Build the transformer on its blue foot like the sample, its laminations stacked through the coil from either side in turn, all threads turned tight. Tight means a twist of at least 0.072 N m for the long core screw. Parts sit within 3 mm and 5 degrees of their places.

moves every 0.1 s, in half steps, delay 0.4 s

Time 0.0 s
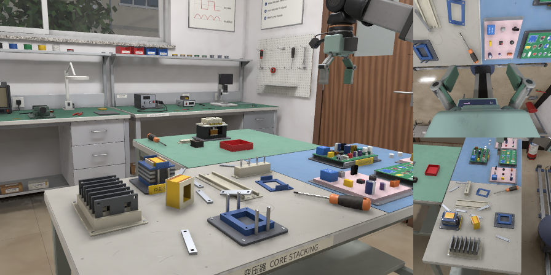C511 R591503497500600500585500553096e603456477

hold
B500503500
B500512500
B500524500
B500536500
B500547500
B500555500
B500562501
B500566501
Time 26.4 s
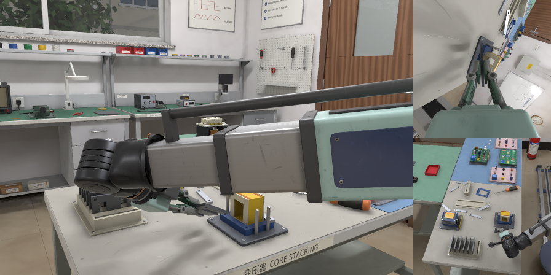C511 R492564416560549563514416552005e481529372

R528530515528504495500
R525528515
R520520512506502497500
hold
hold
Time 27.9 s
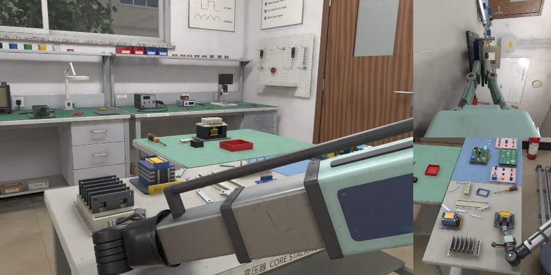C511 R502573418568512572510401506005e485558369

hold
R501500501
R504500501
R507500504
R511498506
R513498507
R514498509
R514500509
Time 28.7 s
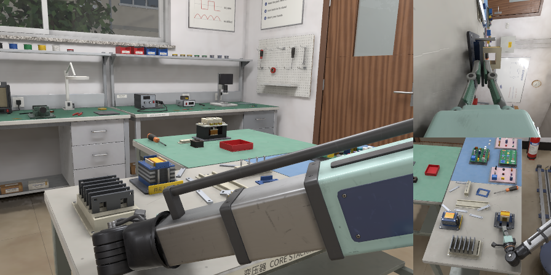C511 R502574419568511572510401506005e485558369

R514500509
R513500507
R513498507
R513498507
R514498509
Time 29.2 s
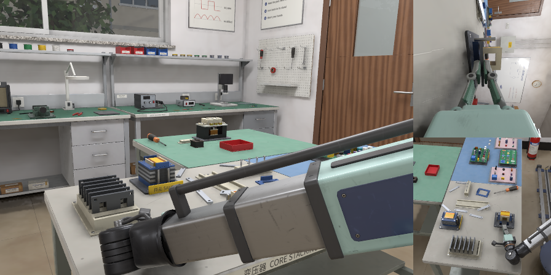C511 R504574420568511572510401506005e487558370

R514500509
R513502507
R511502506
R508502506
hold
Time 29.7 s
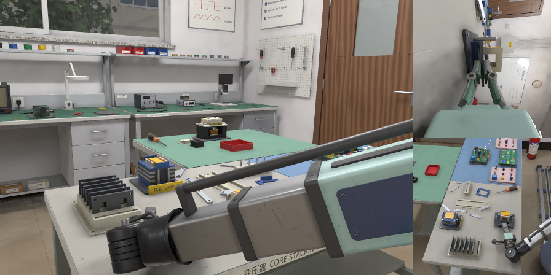C511 R507574422568511572510401506005e490558372

hold
hold
R500500500500500500520
hold
hold
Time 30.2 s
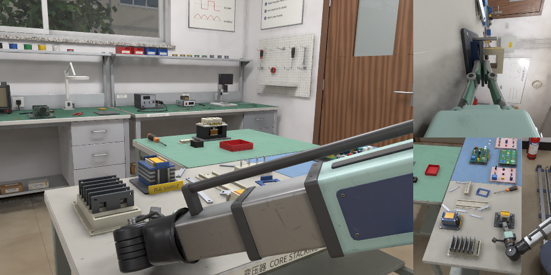C511 R509574423568511572510401506005e492558373

hold
hold
hold
hold
hold
R485500490
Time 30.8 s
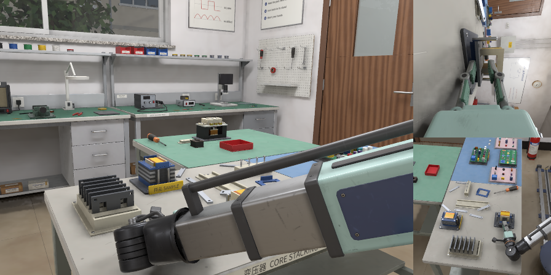C511 R509574423568511572510401506025e492558373

R469500482499500501500
R458494485496502507500
R459486498491504514508
R467474523481508527500
R474466548472512541500
R480462575462514553500
R483462594455518563500
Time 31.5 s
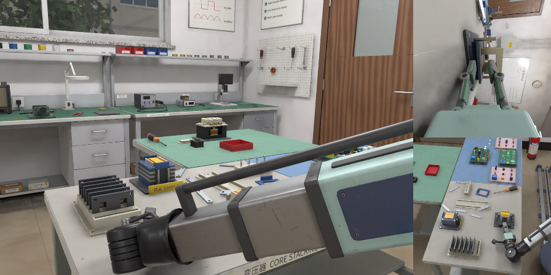C511 R506574421568512572511401507025e488558371

R487466610452518568500
R488472620451520570500
R491480626452520571500
R492488627451520573500
R492498627451520573500
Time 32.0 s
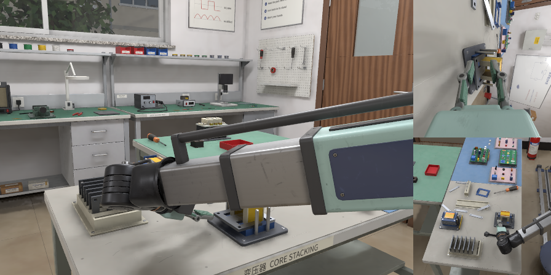C511 R501568431566544561539411523033e485538385

R492506622452518571500
R492514610455518566500
R494520595459516559500
R494520575468512548500
R496520557477510534500
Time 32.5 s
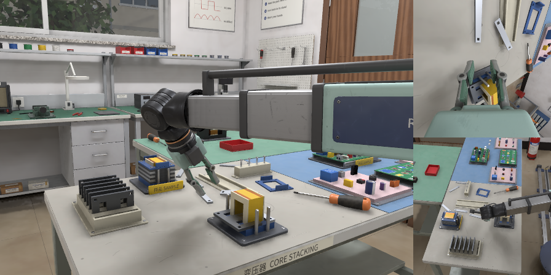C511 R499564456539587530579452538033e495514422

R497514534
R500508517494502508500
hold
R500500500
hold
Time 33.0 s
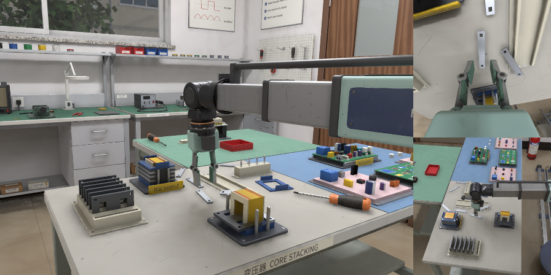C511 R498568474504600503593496536033e510511453

hold
hold
R500522500
R500544500
R500558500
R500556500
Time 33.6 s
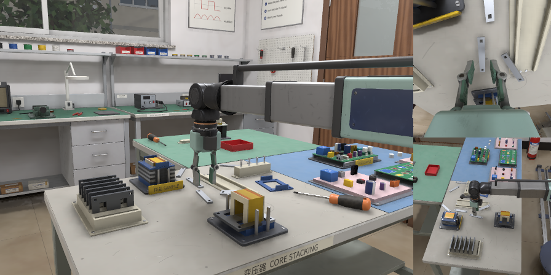C511 R498569476500600500593500535033e512511456

R500538500
hold
hold
R500500500500502500475
hold
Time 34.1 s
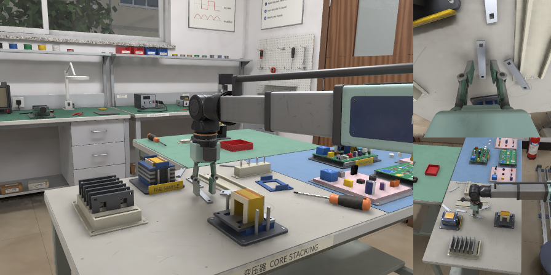C511 R498577476500600500593500535033e512518456

hold
hold
hold
hold
hold
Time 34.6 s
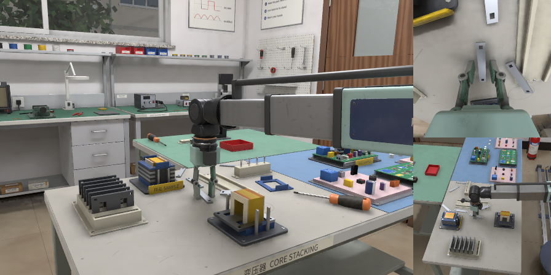C511 R498579476500600500594500535022e512520456

hold
R499484499
R499464496500498500500
R500444480501496499500
R505432459501494496500
R508424428503492494500
R510420401504490493500
R513426379504490493500
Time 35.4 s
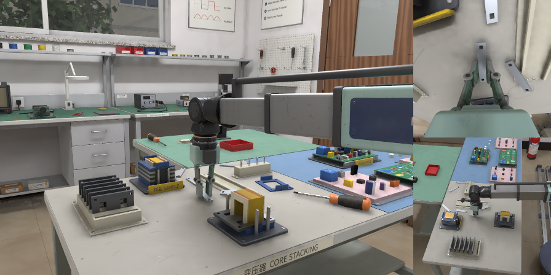C511 R498577476500600500594500535014e512518456

R515436366504488490500
R518450357504488490500
R521462355504488490500
R524480360503488492500
R526496375503488492500
